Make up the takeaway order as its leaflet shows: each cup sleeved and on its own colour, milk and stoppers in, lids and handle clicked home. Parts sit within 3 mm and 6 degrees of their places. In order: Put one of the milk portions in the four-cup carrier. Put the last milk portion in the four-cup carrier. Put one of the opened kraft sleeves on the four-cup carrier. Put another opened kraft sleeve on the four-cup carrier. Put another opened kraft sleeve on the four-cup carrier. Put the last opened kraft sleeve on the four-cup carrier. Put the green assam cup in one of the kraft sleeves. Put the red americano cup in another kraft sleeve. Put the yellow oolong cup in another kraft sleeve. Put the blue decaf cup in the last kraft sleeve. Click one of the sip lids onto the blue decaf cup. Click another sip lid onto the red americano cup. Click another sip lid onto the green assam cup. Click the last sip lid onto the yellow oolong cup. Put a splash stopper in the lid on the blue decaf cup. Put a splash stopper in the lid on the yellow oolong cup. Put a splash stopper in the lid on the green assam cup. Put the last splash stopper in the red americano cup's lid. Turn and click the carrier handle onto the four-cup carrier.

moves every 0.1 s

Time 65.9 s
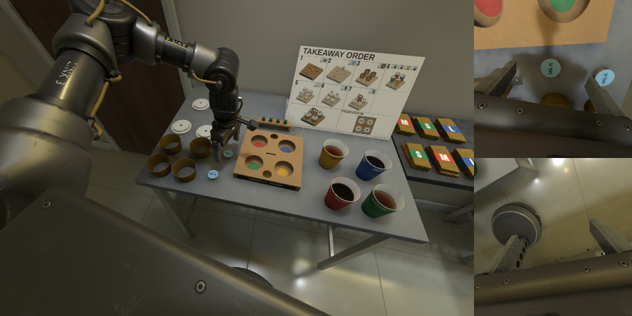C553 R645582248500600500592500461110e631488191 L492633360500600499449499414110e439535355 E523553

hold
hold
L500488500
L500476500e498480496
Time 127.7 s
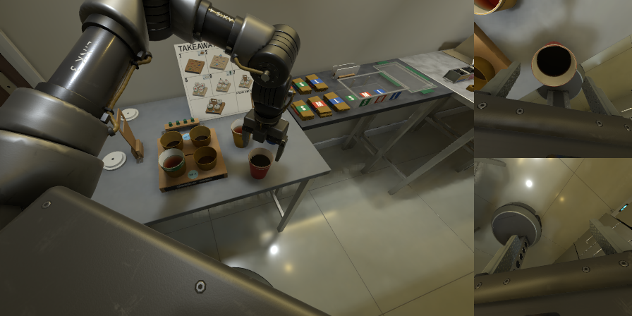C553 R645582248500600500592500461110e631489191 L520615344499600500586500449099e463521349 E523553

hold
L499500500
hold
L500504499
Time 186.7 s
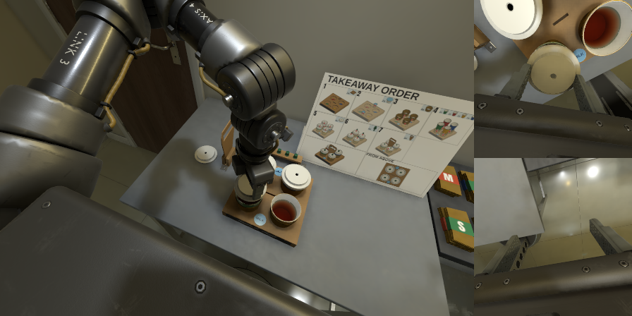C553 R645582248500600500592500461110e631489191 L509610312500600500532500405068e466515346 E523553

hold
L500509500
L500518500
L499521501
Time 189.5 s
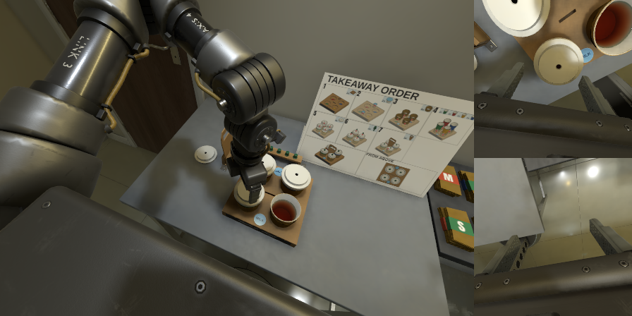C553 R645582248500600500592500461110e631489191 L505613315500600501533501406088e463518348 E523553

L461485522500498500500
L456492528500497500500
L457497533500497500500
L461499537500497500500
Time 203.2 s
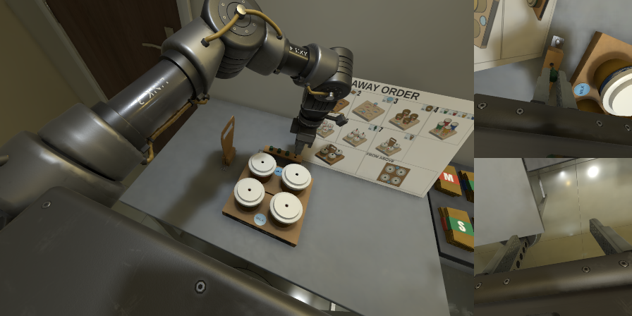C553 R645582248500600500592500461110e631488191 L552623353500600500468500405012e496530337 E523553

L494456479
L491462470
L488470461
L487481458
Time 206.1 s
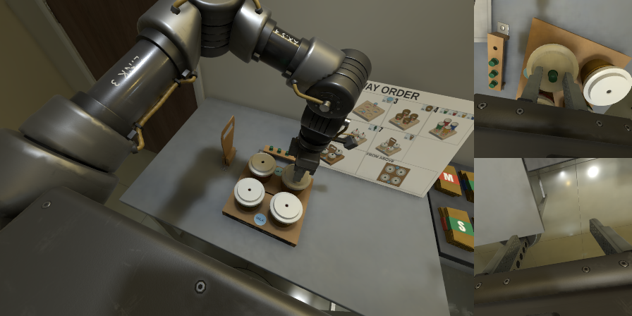C553 R645582248500600500592500461110e631488191 L544617325500600500468500405033e489523339 E523553

L500481505
L500477516
L500479529
L500491539
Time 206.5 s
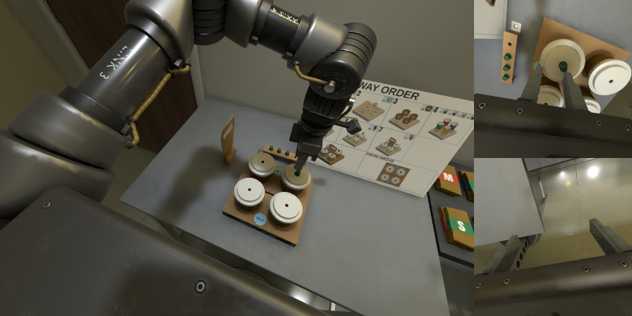C553 R645582248500600500592500461110e631488191 L544608332500600500468500405033e486518339 E523553

L501505543
L501518542
L501526538
L500531529
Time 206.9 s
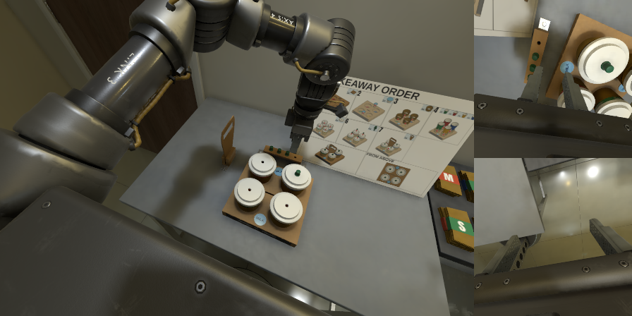C553 R645582248500600500592500461110e631488191 L545614349500600500468500405033e487523341 E523553

L500531520
L499526513
L500518508
L500509504
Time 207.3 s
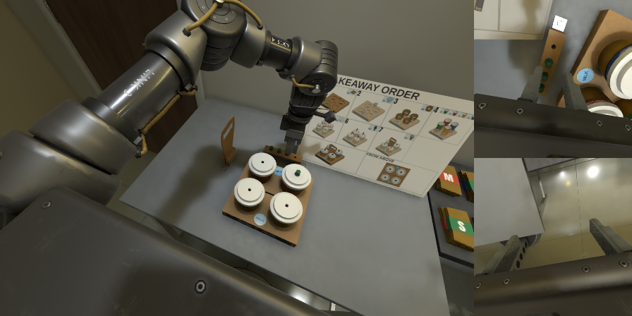C553 R645582248500600500592500461110e631488191 L545625356500600500468500405033e489531342 E523553

hold
hold
hold
L502505502
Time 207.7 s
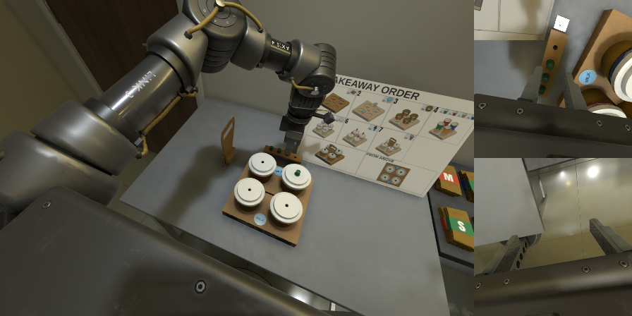C553 R645582248500600500592500461110e631488191 L545626356500600500468500405033e489532342 E523553

L503511504
L502516502
L501517501
L500514500
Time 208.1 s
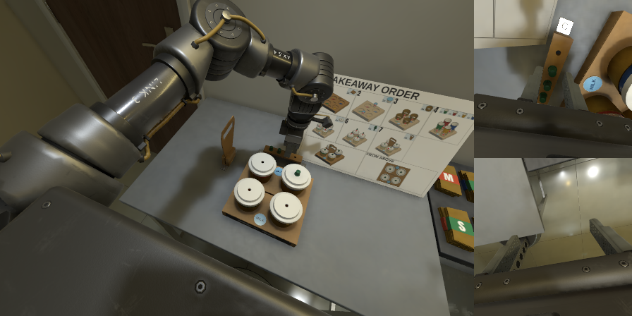C553 R645582248500600500592500461110e631488191 L546632357500600500468500405033e491536342 E523553

L500509500
L500504500
hold
hold
hold
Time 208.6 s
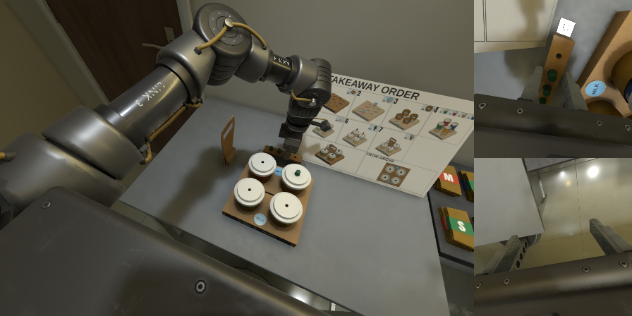C553 R645582248500600500592500461110e631488191 L546634357500600500468500405033e491538342 E523553

L499500500500500501476
hold
L500500500500500500500
hold
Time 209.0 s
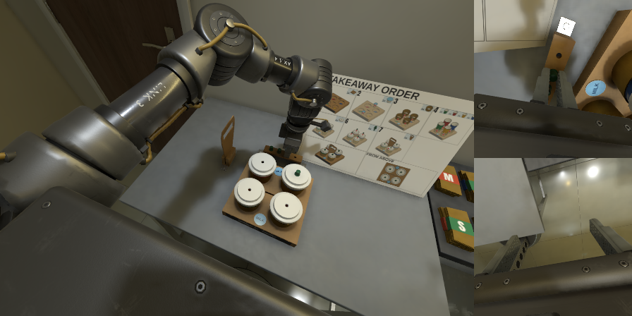C553 R645582248500600500592500461110e631488191 L546634357500600500468500405012e492538342 E523553

hold
hold
L500493500
L500482500
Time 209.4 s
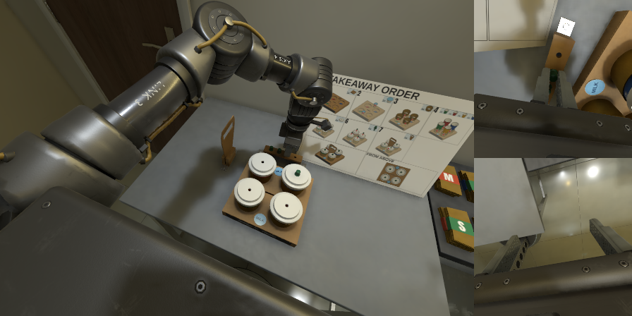C553 R645582248500600500592500461110e631488191 L546632357500600500468500405012e492537341 E523553

L499469497
L498458493e495467496
L497453484
L494454473
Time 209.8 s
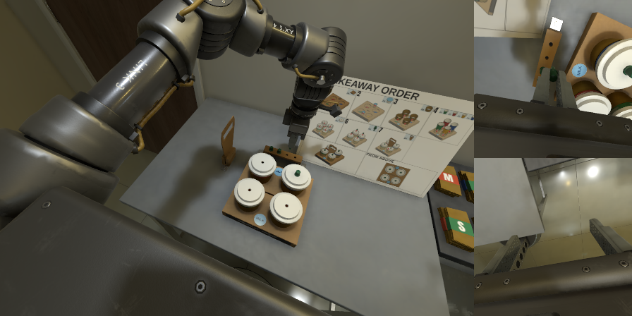C553 R645582248500600500592500461110e631489191 L545615352500600501468501405012e488525340 E523553

L492461464
L490465458
L489475452
L488484448
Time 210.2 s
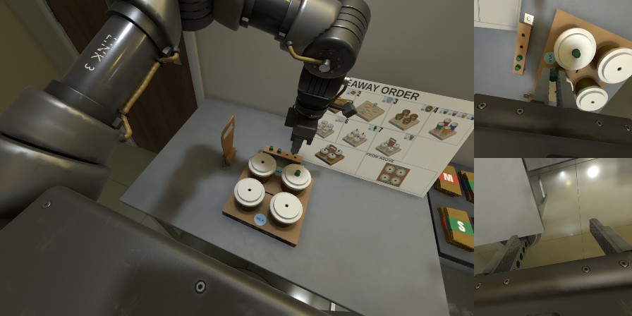C553 R645582248500600500592500461110e631489191 L541602334500600501468501405012e482513339 E523553

L488492446
L488496445
L488501447
L489504451e511498493
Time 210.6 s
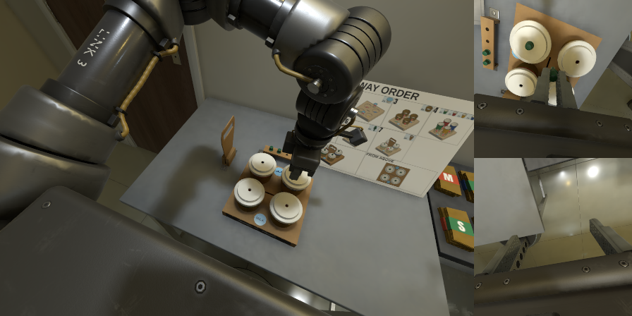C553 R645582248500600500592500461110e631489191 L535601312500600501468501405012e483511338 E523553

L492507460
L494508472
L496507483
hold
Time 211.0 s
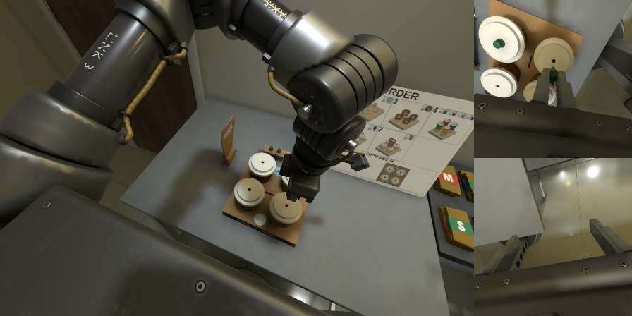C553 R645582248500600500592500461110e631489191 L533603301500600500468500405012e487511336 E523553

L500501498
hold
hold
L499515500
L499530500
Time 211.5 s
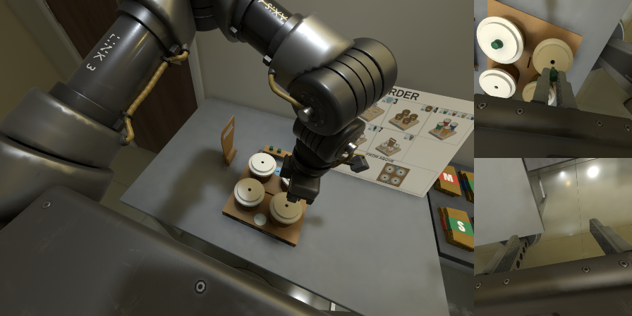C553 R645582248500600500592500461110e631489191 L533606301499600500468500405012e488513336 E523553

L499530500
L500522500
L500513500
L499508500
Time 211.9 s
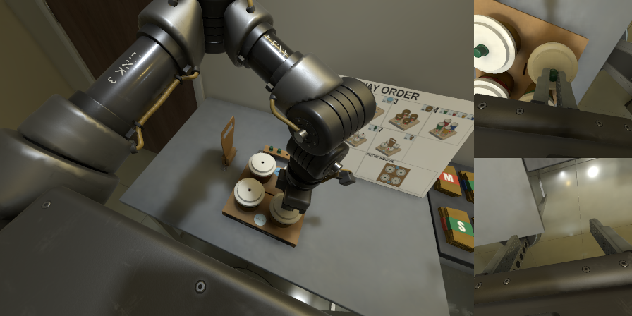C553 R645582248500600500592500461110e631489191 L533616301499600500468500405012e491521337 E523553

L500504500
hold
hold
L500500500500500500521
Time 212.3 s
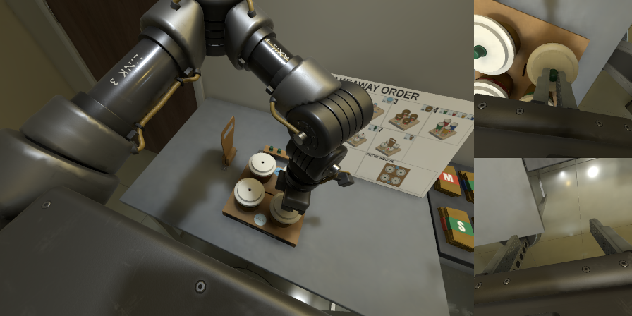C553 R645582248500600500592500461110e631489191 L533617301500600500468500405012e492522338 E523553

hold
hold
hold
L499499500
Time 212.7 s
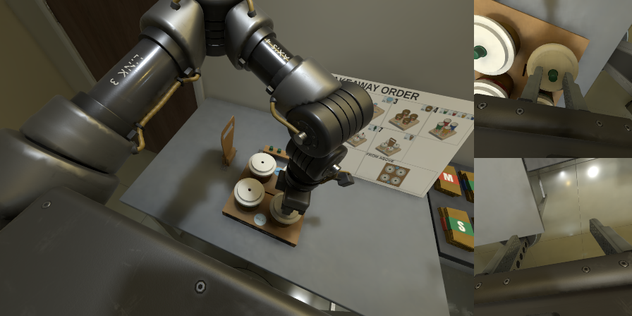C553 R645582248500600500592500461110e631489191 L533617301500600500468500405033e492522338 E523553

L499490502
L500480506
L502476519
L503480533
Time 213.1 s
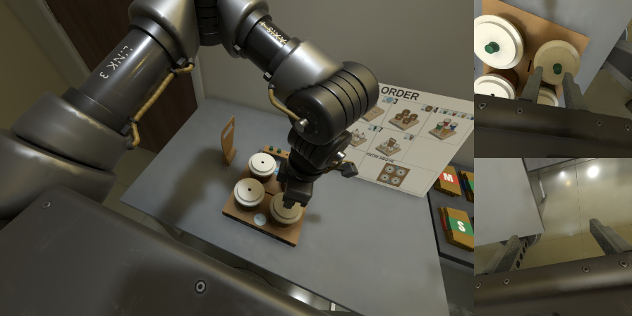C553 R645582248500600500592500461110e631489191 L533610305500600500468500405033e488517338 E523553

L504488544
L504496550e482497508
L504501553e486500507
L504502552e489504507
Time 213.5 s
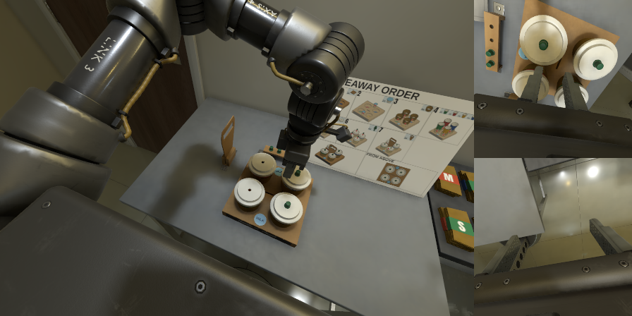C553 R645582248500600500592500461110e631488191 L535607325499600500468499405033e480515341 E523553

L504505552e495506505
L504509551
L504515549
L504522544
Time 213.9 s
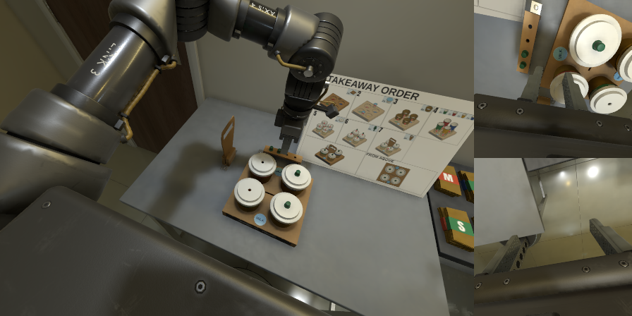C553 R645582248500600500592500461110e631489191 L537611346499600499468499405033e480519343 E523553

L503529535
L502533524
L501528515
L501521509
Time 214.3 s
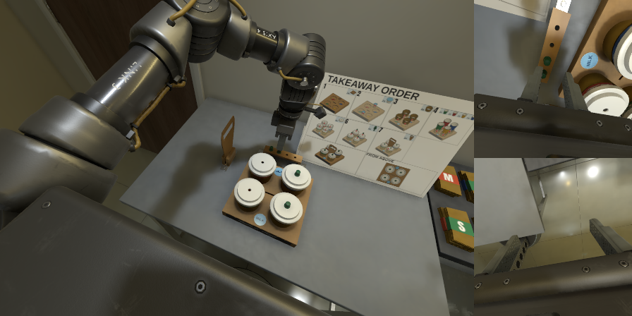C553 R645582248500600500592500461110e631489191 L538623358499600500468499405033e483529345 E523553

L501510503
hold
hold
hold
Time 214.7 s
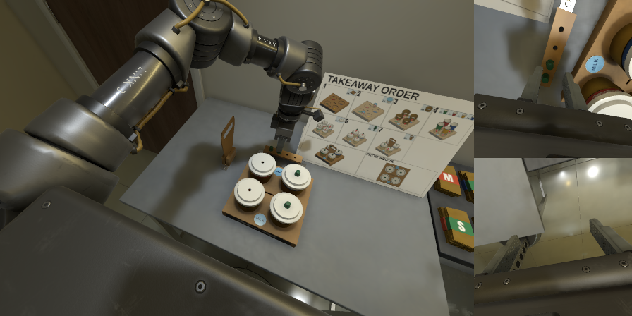C553 R645582248500600500592500461110e631489191 L538626359500600500468500405033e483531345 E523553

L501506502
L502512504
L502516503
L501517501
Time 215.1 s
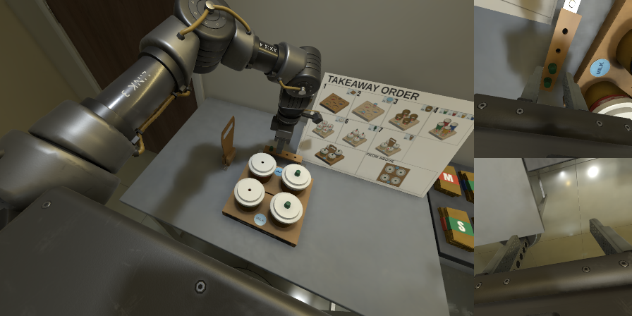C553 R645582248500600500592500461110e631489191 L539630360500600500468500405033e485534345 E523553

L500514500
L500509500
L500504500
hold
